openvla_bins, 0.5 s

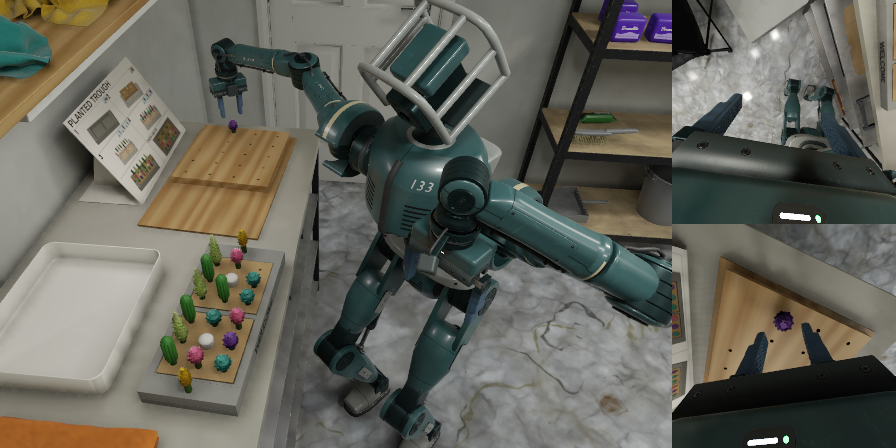R -346 -371 1701, -2 75 66, 88 -30 38, 48. L 162 107 805, -2 75 66, -68 -49 54, 110. Base. Camera 960, 2 -75 -66

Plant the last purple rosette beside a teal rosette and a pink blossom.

127 128 130 128 130 127 112 128 128 128 128 128 128 255 128 128 128
